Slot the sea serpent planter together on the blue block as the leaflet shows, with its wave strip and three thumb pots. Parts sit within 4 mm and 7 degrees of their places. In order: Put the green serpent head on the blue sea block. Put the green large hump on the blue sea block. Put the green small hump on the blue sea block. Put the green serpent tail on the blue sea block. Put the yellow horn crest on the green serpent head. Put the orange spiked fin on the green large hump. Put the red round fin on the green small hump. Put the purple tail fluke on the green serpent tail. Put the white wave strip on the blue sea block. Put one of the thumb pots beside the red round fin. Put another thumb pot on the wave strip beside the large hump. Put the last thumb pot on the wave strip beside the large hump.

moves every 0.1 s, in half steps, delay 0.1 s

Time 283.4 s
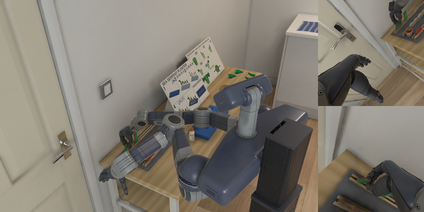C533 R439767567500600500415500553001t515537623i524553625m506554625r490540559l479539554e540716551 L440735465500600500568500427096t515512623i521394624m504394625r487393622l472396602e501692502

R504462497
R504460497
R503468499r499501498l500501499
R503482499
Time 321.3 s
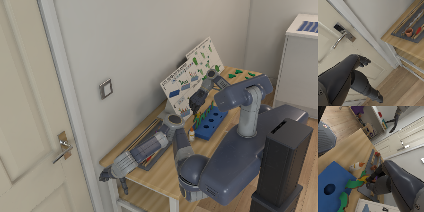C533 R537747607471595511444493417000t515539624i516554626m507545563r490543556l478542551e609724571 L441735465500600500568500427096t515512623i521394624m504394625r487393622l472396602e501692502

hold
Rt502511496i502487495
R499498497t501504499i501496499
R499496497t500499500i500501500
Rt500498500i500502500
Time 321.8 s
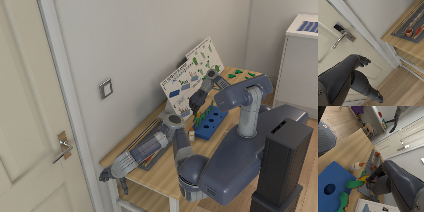C533 R537747607471595511444493417000t515538624i516556626m507545563r490543556l478542551e609724571 L441735465500600500568500427096t515512623i521394624m504394625r487393622l472396602e501692502

Rt500497500i499503500
Rt500496500i499504500
Rt500492500i499509499m500498503r500498503l501498502
Rt500494500i499507499m500499504r500499503l501497504
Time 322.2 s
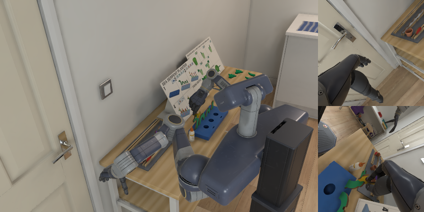C533 R537747607471595511444493417004t515533625i515560626m507545563r490543557l478542551e609724571 L441735465500600500568500427096t515512623i521394624m504394625r487393622l472396602e501692502

Rm500500506r500498507l500498504
Ri500501500m500500504r500500504l500499503
Rm500498505r500500504
Rm499498504r500500502l500500502
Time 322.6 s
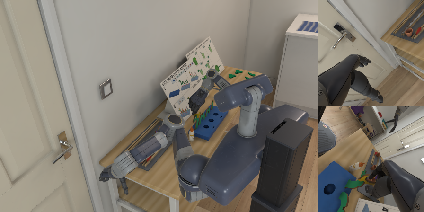C533 R537747607471595511444493417010t515530624i515565625m507544569r490541563l478539556e609724571 L441735465500600500568500427096t515512623i521394624m504394625r487393622l472396602e501692502

Rm499500505r500500502
Rm500500502r500500502l500500502
Rm500501502
Rr500499501l501500502
Rr500499501
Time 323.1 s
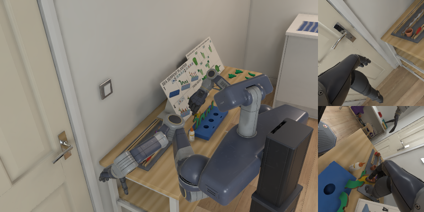C533 R537747607471595511444493417010t515529624i515565625m506543574r490541565l479539558e609724571 L441735465500600500568500427096t515512623i521394624m504394625r487393622l472396602e501692502

R501496498
R501480498l500500501
R500462496
R500454496e498472508
R499456497
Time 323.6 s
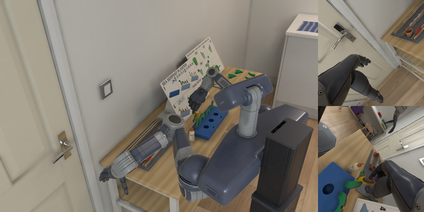C533 R537742607471595511444492417010t515529624i515565625m506543574r490540566l479539560e609720572 L441735465500600500568500427096t515512623i521394624m504394625r487393622l472396602e501692502

R501472498
R499488497
hold
hold
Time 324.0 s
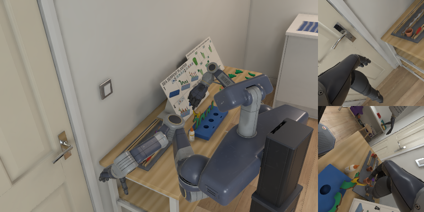C533 R537737607471595511444493417010t515529624i515565625m506543574r490540566l479539560e609718573 L441735465500600500568500427096t515512623i521394624m504394625r487393622l472396602e501692502

hold
Rt500496501i500506501m500500504
Rt500483502i500517502m499501519
Rt500469501i505532501m498528544
Rt501465498i505531499m499552546
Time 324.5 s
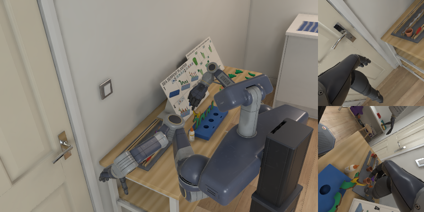C533 R537737607471595511444493417035t514514627i516582628m505546596r490540566l479539560e609718573 L441735465500600500568500427096t515512623i521394624m504394625r487393622l472396602e501692502

Rt501474496i505522497m501559529
Ri505511497m502534508
Rm501518499
hold
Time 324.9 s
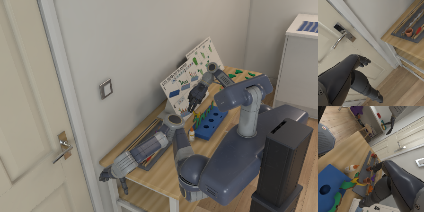C533 R537737607471595511444493417096t515489623i523602626m506601626r490540566l479539560e609718573 L441735465500600500568500427096t515512623i521394624m504394625r487393622l472396602e501692502

Rm500505500
hold
hold
R482502500499516497500t500511502i500497500m500495500
R464504505498532495500t500518502i500490500m500488500
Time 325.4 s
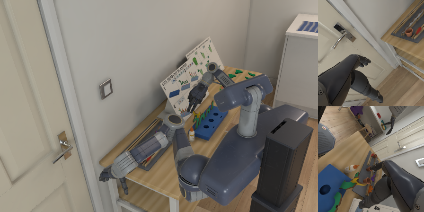C533 R537737608472595511443493418096t515488623i523602626m506606625r490540566l479539560e608718573 L441735465500600500568500427096t515512623i521394624m504394625r487393622l472396602e501692502

R454502509496536494500
R450500511496536494500t500512500m500488500
R444500515495536496500t499511500i500494499m500488500
R437498520495536496500t500514500i500490500m500488500e465484508
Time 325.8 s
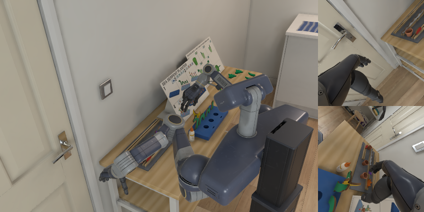C533 R526738610480597515423494437070t515507625i523591626m506592625r490540566l479539560e604718574 L440735465500600500568500427096t515512623i521394624m504394625r487393622l472396602e501692502

R435498524495536496500t500513500i500489500m500488500e458480509
R433498523495536496500t500510500i500489500m500488500e454480507
R434498521495536496500t500509500i500489500m500488500e454480504
R439498519495536496500t500508500i500488500m500488500
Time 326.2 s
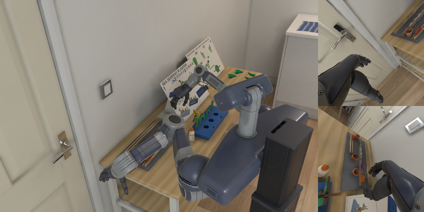C533 R512738616488598514408495461041t515522625i523578626m506577626r490540566l479539560e594714575 L441735465500600500568500427096t515512623i521394624m504394625r487393622l472396602e501692502

R451496514495536496500t500503500m500495500
R463498507495536497500t500503500i500494500m500494500
R474498499496536498500t500503499i500497499m500498499
R483498494496536498500t501509498i500496499m500495499r500500498l500500498
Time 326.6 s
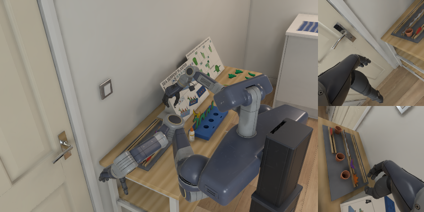C533 R502738619495599512401496488025t515527625i523567626m506567626r490540566l479539560e589712575 L440735465500600500568500427096t515512623i521394624m504394625r487393622l472396602e501692502

R488498492494536499500t500501500i500499500m500499500r499500500l501500500
R489500490493536501500e506496501
R489506490494536499500t499496501r500500501l500500501
R489514490494536499500
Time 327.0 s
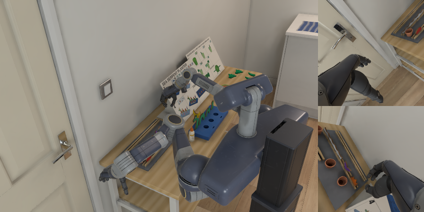C533 R499739617498600508401497516021t515530624i523566626m506565625r490540566l479539559e590711575 L440735465500600500568500427096t515512623i521394624m504394625r487393622l472396602e501692502

R484532492494534499500t500499500
R481548498494534499500
R478566500493530501500
R477574502495526502500e478526494
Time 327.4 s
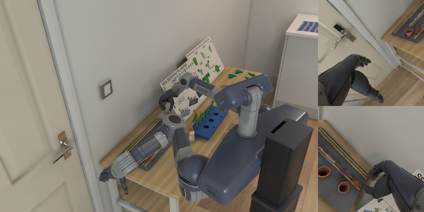C533 R495747616501600503409499541022t515529624i523566626m506565625r490540566l478539560e588715574 L440735465500600500568500427096t515512623i521394624m504394625r487393622l472396602e501692502

R481562502497520501500
R488538501497514501500
R494518499
hold
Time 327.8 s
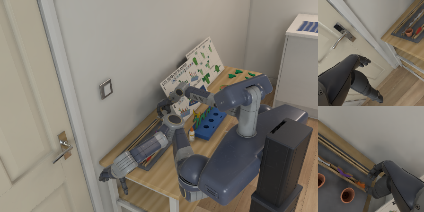C533 R492759617500600499415500553022t515528624i523566626m506565625r490540566l478539560e585719573 L440735465500600500568500427096t515512623i521394624m504394625r487393622l472396602e501692502

hold
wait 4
R504498497
hold
hold
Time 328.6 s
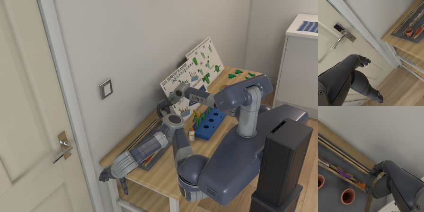C533 R492759617500600500415500553022t515528624i523566626m506565625r490540566l478539560e586719573 L440735465500600500568500427096t515512623i521394624m504394625r487393622l472396602e501692502

hold
R498514499
R498530499
R501538498
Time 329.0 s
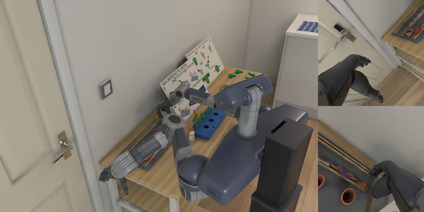C533 R492763617500600499415500553022t515528624i523566626m506565625r490540566l478539560e585721573 L440735465500600500568500427096t515512623i521394624m504394625r487393622l472396602e501692502

R501538498
R501534498
R499524497
hold
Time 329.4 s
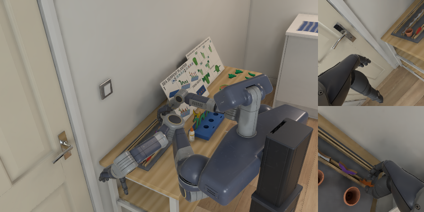C533 R492770617500600499415500553022t515528624i523566626m506565625r490540566l478539560e585725572 L440735465500600500568500427096t515512623i521394624m504394625r487393622l472396602e501692502

R501500498
Rt500505500i500495500m500496500
Ri500494500m500495500
Rt500505500i500494500m500495500
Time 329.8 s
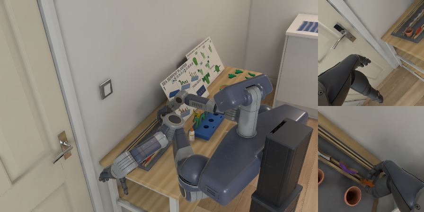C533 R492771617500600500415500553016t515532625i523562626m506562625r490540566l478539560e585725572 L440735465500600500568500427096t515512623i521394624m504394625r487393622l472396602e501692502

Rt500505500i500494500m500495500
Rt500505500i500494500m500495500
Rt500505500i500494500m500495500
Rt500505500i500493500m500495500
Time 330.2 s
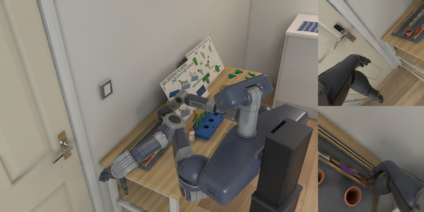C533 R492771617500600500415500553004t515537625i524556626m506557626r490540566l478539560e585725572 L440735465500600500568500427096t515512623i521394624m504394625r487393622l472396602e501692502

Rt500500499i500498500m500495500
Rt500504498i499496498m500498499
Rt501511496i499494497m500497497r500500498l501500499
R502500496t502517494i498492496m500495496r500500497l501500497
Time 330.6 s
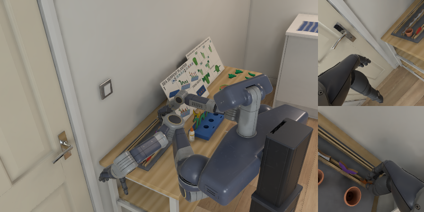C533 R491771618500600500415500553003t515537624i524554626m506555625r490540566l479539559e585725572 L440735465500600500568500427096t515512623i521394624m504394625r487393622l472396602e501692502

Rt502517495i498491497m500494497
Rr500500497l501500497
Rr500500497l501500498
Ri498490496m499493497l500500498
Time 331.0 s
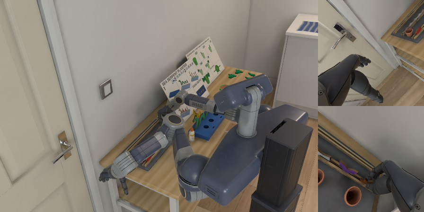C533 R492771617500600500415500553001t515539624i524555626m507555625r490540562l479539556e585725572 L440735465500600500568500427096t515512623i521394624m504394625r487393622l472396602e501692502

Rr500500497l500500498
hold
R501496498r500501497l500501498
R501480498
R501462498e498476508
